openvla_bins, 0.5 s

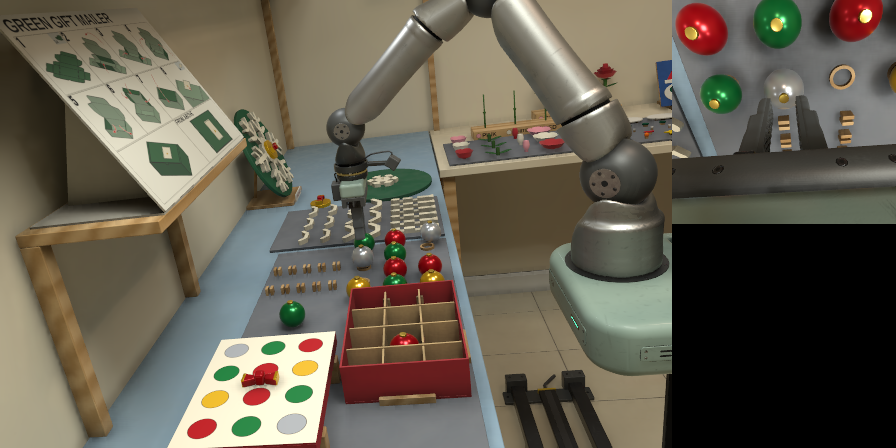R 51 15 1237, 14 93 35, -9 36 -93, 21. Base. Camera 551, -14 -93 -35

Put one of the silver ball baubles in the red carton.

128 135 131 128 128 128 49 128 128 128
